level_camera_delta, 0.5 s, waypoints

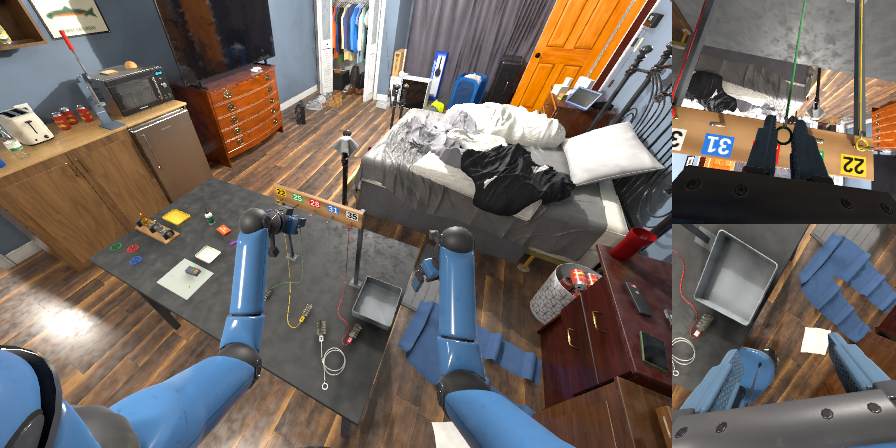R 293 683 449, 2 99 14, 96 -5 26, 94. L -123 586 620, 35 63 69, -89 0 45, 19. Base. Camera 975, 0 69 72, 100 0 0

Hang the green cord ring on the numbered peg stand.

R500500501 L456500532501500500495 B500500500
